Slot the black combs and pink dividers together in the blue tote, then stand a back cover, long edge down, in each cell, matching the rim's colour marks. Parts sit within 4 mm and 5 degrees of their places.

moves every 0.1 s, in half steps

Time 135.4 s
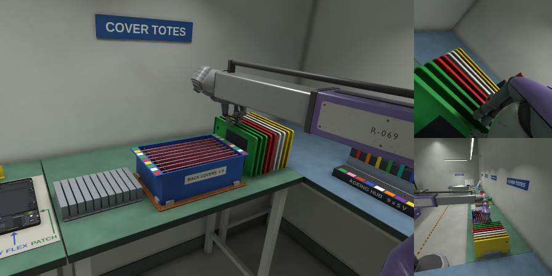C523 R537589507526596502582477553013t515533622i524561623m507561623r492532579l482532570e518545469

hold
R497502500
R496508501
R497512500
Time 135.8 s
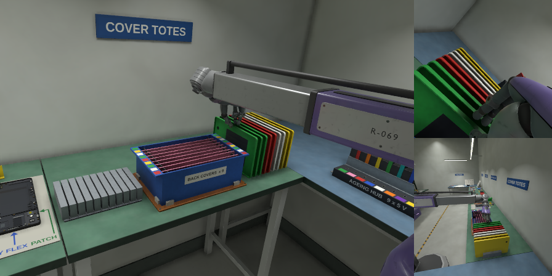C523 R536590508526596502582477553013t515533622i524561623m507561623r492532579l482532570e518546469

R500514500i500498499m500498500
R501514499t500504500i500495499m500495500
R503514500i500497499
Rt500504500i500501500m500495500
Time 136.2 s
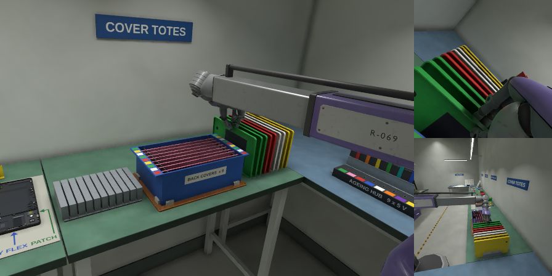C523 R536594508526596502582477553005t515537622i524557622m507557623r492532579l482532570e517549469

Rt500504500i499500500m500495500
Rt500504500i500502501m500495500
R501498499t499500500m500499500
Ri500501500
Ri500496499
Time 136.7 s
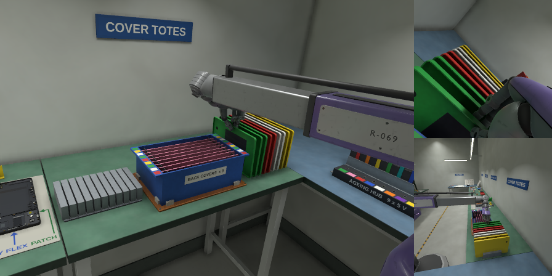C523 R536594508526596502582477553005t515537622i524559622m507555624r492532579l482532570e517549469

Ri500498499
Ri500501500
hold
hold
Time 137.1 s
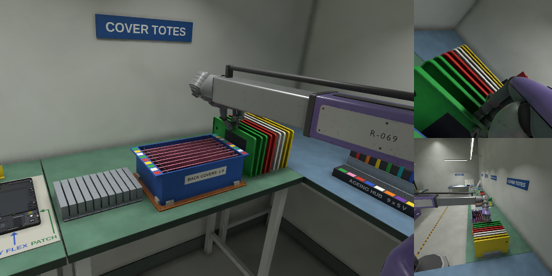C523 R536594508526596502582477553005t515537622i524559622m507555623r492532579l482532570e517549469

hold
Rt500501500i500504501m499499500
Rt501508497i499502500m499495498r500499498
Rt502514494i499498499m499492496r500499496l501499497
Rt502519491i499493498m499489494
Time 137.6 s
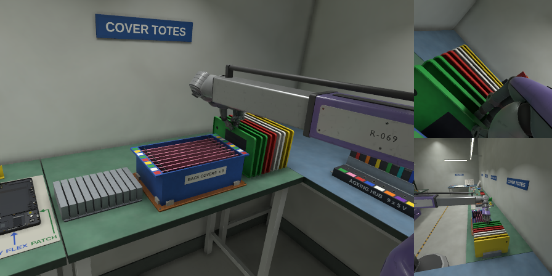C523 R536594508526596502582477553001t516540621i523559622m506554623r492531577l482531569e517550469

Rt502516493r500499496l502499496
Rt501514494r500499496l502500496
Rm500489494r500499496l502500496
Rr500499496l501499496
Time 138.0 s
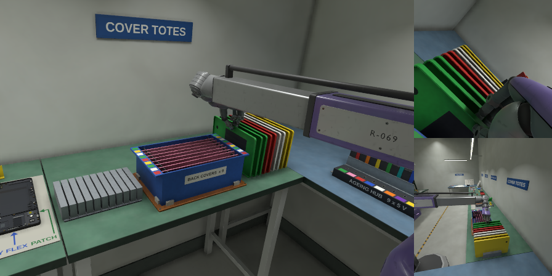C523 R536594508526596502581476553000t515541621i523556621m507554623r492530573l484531563e517550469

Rr500499496l500499496
R501484499
R501466499501500499500m497489495r500499496l500500498
R504438499503500497500r500499496l501501498
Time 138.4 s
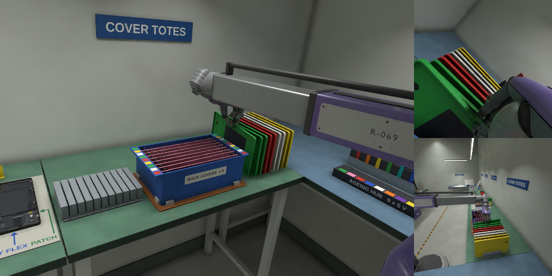C523 R536590508527596503581475553000t516542620i523556621m507554623r492529569l483530559e517547468

R507414502504500496500
R510394504r500500496l500501498
R510386504
R507384502t500512495i499497499
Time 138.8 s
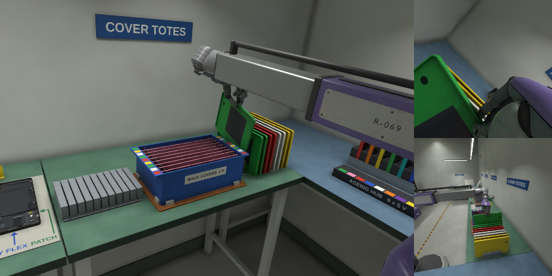C523 R537569509529596504581474553000t516542620i523557621m506553623r492528565l483531557e518532468

R503382500
R496388496500494500500i499496499r500501498
R487398493500486500500
R468432484500468500500
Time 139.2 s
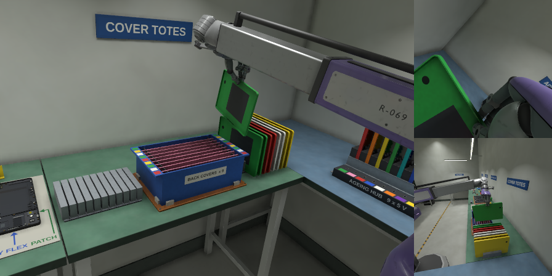C523 R535548508528596506577474558000t516542620i522557621m506553623r492529564l483531556e517512467

R448472478501452499500
R437496472501442499500
R434500472501438501500t499511496i500495499
R435502471501438501500
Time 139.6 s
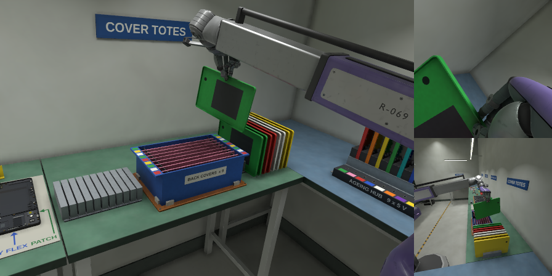C523 R522546503524596517549473583000t515542621i523557622m506552623r492529564l483531556e516510453

R435502471501438501500
R435502471501438501500
R435502474500438503500
R437502472500440503500
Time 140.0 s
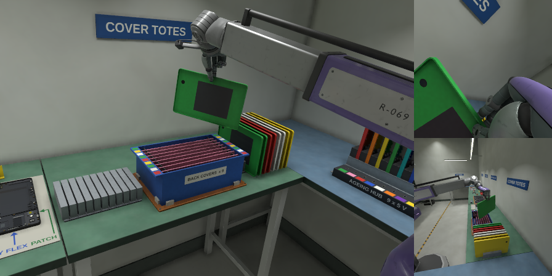C523 R508547498515596525510473596000t515542621i523557622m506553623r492529564l483531556e518510441

R437502472501438501500
R437502472501438501500
R438504474499438501500
R441502477499442501500
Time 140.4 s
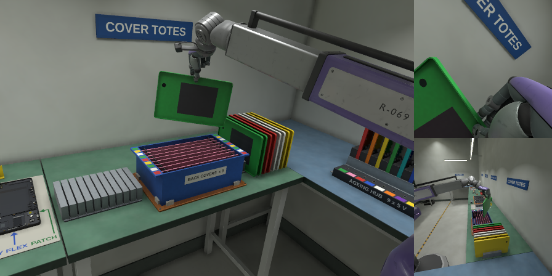C523 R495548493504596529470473592000t515542621i523557622m506553623r492529564l483531556e522511436

R447502480500448503500
R459500484500460503500
R475500488500472503500
R489500494500486503500
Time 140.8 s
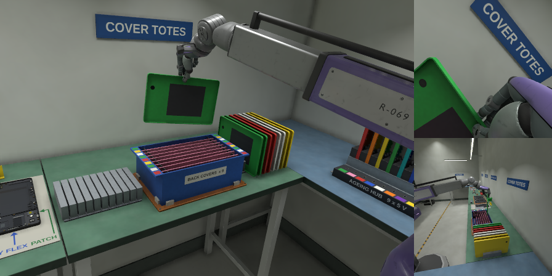C523 R486548490496595530448473581000t515542621i523557622m506553623r492529564l483531556e523512437

hold
hold
Rt499511495i499495498m500491495
hold
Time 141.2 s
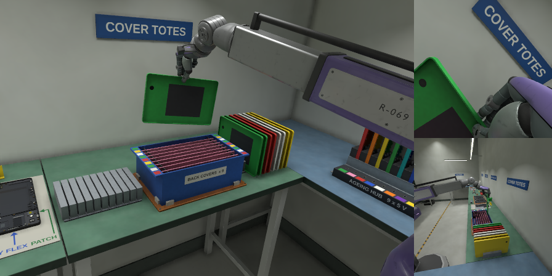C523 R486548490495595530448472581000t515542621i523556621m507553623r492529564l483531556e523512437

R504496499
Rt498511496m498492496
R504496499500498500500
hold
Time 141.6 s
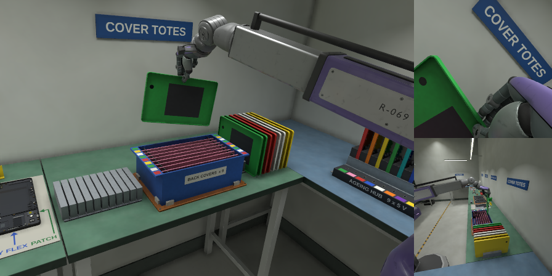C523 R486548490495595530447472580000t515542621i523556621m507553623r492529564l483531556e524512437

R504496499
hold
hold
hold
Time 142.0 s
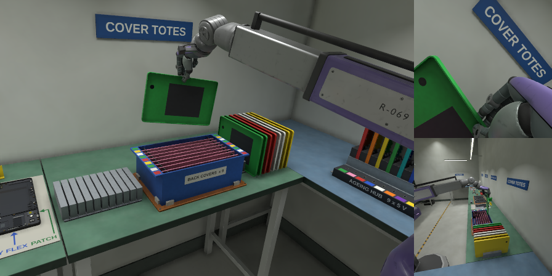C523 R486548490495595530447472580000t515542621i522556621m507553623r492529564l483531556e524512437

R503496497503492494500
R500496494509484489500
R499496493511480486500
R499496493513480487500
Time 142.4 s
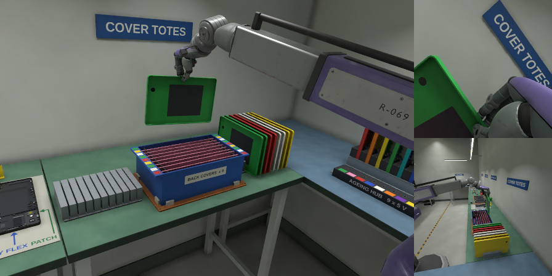C523 R486548489499594535437472573000t515542621i522556621m507553623r492529564l483531556e524512436

R500496497509486492500
hold
hold
hold
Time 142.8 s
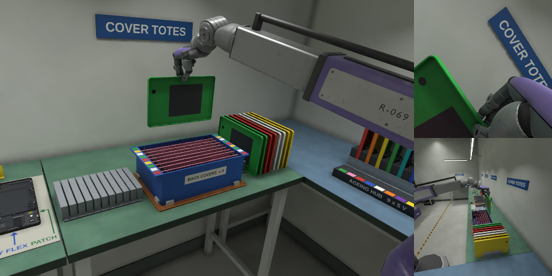C523 R486548489500593537433472569000t515542621i522556621m507553623r492529564l483531556e524512436

R503510500
R500524500
R500544503
R500556503
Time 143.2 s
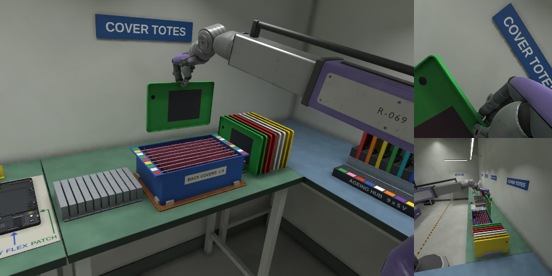C523 R485555490500593537433472569000t515542621i522556621m507553623r492529564l483531556e524517436

R500562503
R500558503
R500546503
R503534500
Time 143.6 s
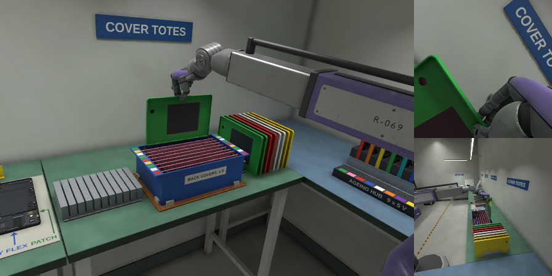C523 R484566491500593537433472569000t515542621i522556621m507553623r492529564l483531556e523527437

R503524500
R504518499
R503510500
hold
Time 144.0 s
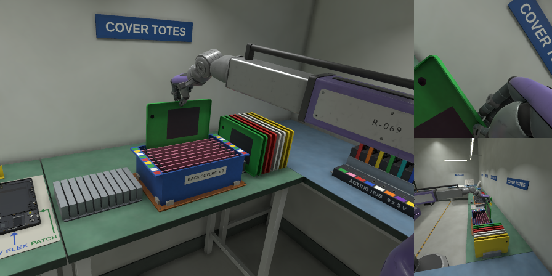C523 R485570491500593537433472569000t515542621i522556621m507553623r492529564l483531556e523531437

hold
hold
Rt499510496i499494498m498491495
R504500499
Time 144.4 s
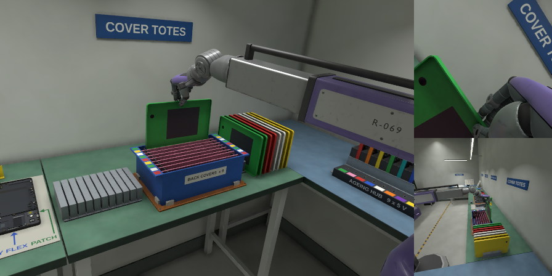C523 R484569491500593537433472569000t515542621i522556621m506553623r492529564l483531556e523531437

R501512499501502499500
R500526500501504499500
R499548501501510501500
R500564500500518503500
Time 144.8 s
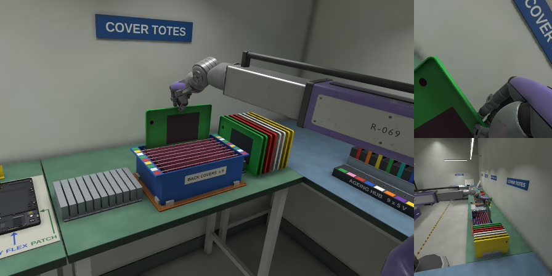C523 R484577491502593538437472572000t514542621i522556621m505553623r492529564l483531556e522536436

R501570499500520503500
R503560497500516503500
R504552499
R503542500m501489495
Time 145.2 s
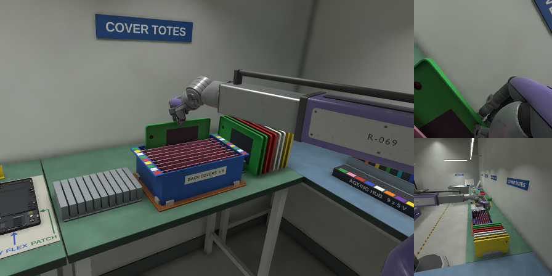C523 R484589491504593537444471578000t514542621i522555621m505554623r492529564l483531556e519547435

R503530500
R503518497
R503508497m498491495
R501502499t500508497i500497499m498493497
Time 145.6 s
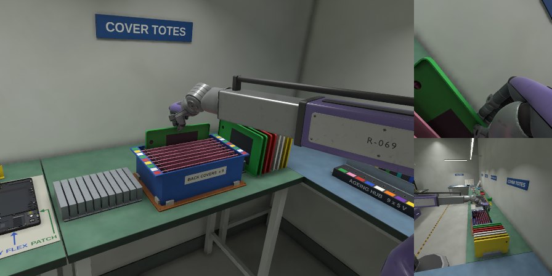C523 R484593491504593537444471578000t514542621i522555621m508553623r492529564l483531556e519551435

Rt500503499i500499500m499498499
R501500499t500499500i500501500m501500500r500500501
Rm501500500r500500501
Rt500499500i500501500m500501500r500500499
Rt501499500r500500499
R504496499t501497500i500503500m500503499
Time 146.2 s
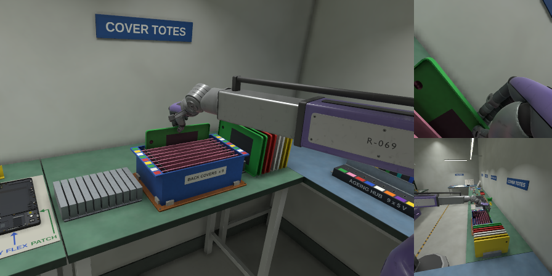C523 R484593491504593537444471578001t514540621i522557621m508555624r492529565l483531557e519552435

R504496496
R504496496t500497500i500503500r500500502l500500502
Rt500497500i501504501m499504500r499500503l500499505
Ri501504502r499501509l500500509
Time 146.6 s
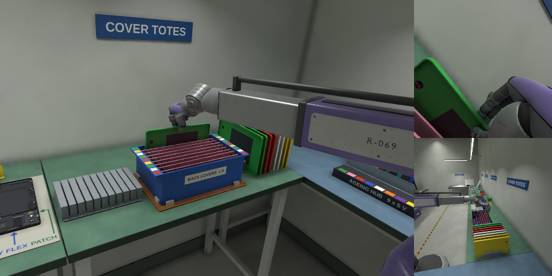C523 R484593490504593537444471578008t515536621i523560621m508559623r492529567l483531559e519551434

Rl500500505
Rt500499501m499501500r500501506l499502508
Rm499500500r500501503
Ri500499500r500501504l500501506
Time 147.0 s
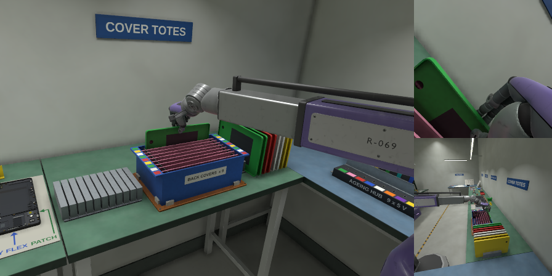C523 R484593490504593537444471578013t515535622i523563623m507561623r492530575l482532567e519551434

R504488499i500498500l500501502
R506472497l500501502
R518456502499508501500t501502500m500499500
R542448515497520503500t501501500i500498500
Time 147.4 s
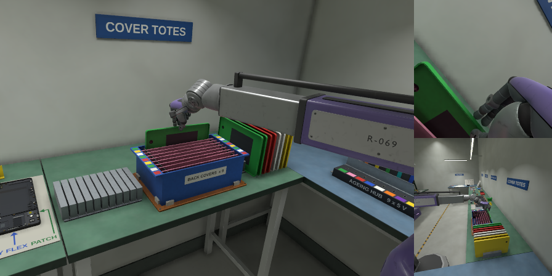C523 R485589490504593537445471579011t515535622i523562623m507561623r492531578l482533570e520548434

R572456531496536504500
R597474545494550506500
R610490552493558507500
R615498555491560506500
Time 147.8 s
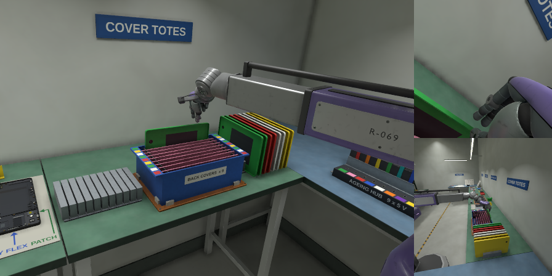C523 R503583498511595531473473592009t515536622i523560622m507560623r492531578l482533570e526542439

R618498555491562506500
R618496555491562506500
R618496555491562506500
R620496557491562506500
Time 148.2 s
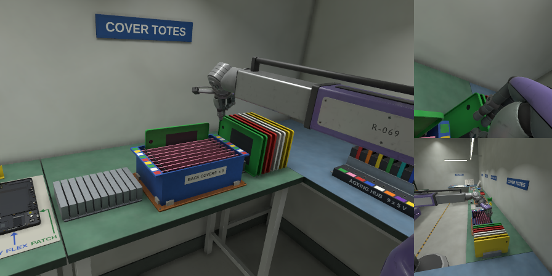C523 R526583509516597519514479597009t515536622i523560622m507560623r492531578l482533570e533540452

R621496558491562506500
R620496557491562506500
R621498555491562506500
R620498554491562506500
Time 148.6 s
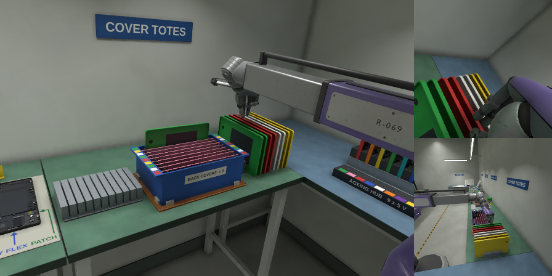C523 R549583519517598505554486583009t515536622i523560622m507560623r492531578l482533570e542537470

R617500554491560506500
R608506551493556504500
R583516539494542503500
R549528522497526503500
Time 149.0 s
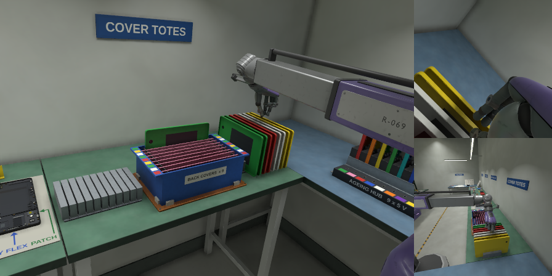C523 R570585529513599495581492558009t515536622i523560622m507560623r492531578l482533570e553537489

R521528507
hold
R501504499
hold
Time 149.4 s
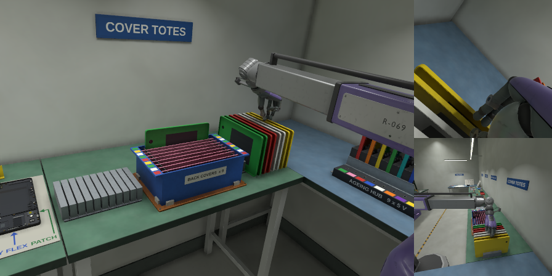C523 R573589530512599494584493554009t515536622i523560622m507560623r492531578l482533570e555540492

hold
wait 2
R499498499
hold
R499498499
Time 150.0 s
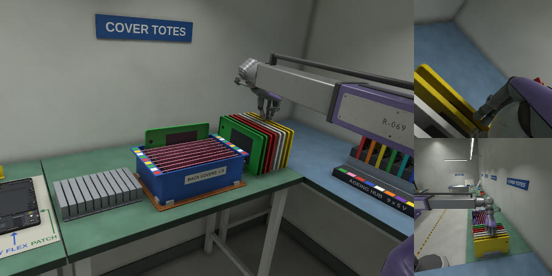C523 R572589530512599494584493554009t515536622i523560622m507560623r492531578l482533570e555540492

hold
hold
R503504497
R506510497
R504516499
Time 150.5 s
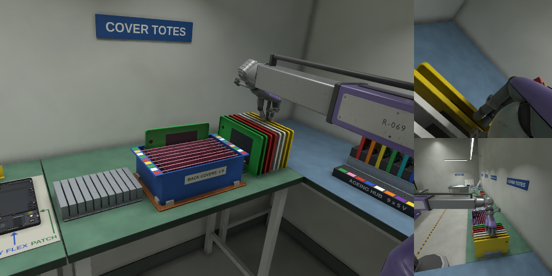C523 R572590530512599494584493554009t515536622i523560622m507560623r492531578l482533570e555541491

R501516499t500502500i500499500m500498500
R500516497t500505500i500496499m500495500
R500512497t500505500i500496499m500495500
R500508497t500501500i500496499m500499500
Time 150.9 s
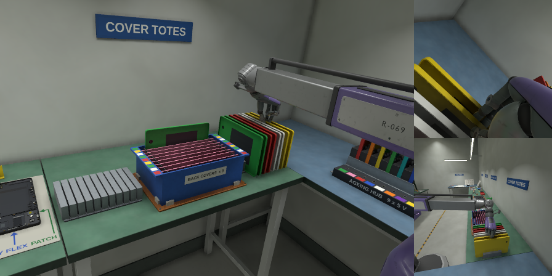C523 R572593530512599494584493554004t515538623i524557622m507557623r492531578l482533570e555544491

Rt500505498i500501500m499498499
Rt501511495i499498499m499495497r500499497l501499498
Rt502516493i499495499m499492497r500499496l502499496
Rt502515493i499493498m500492496r500499496
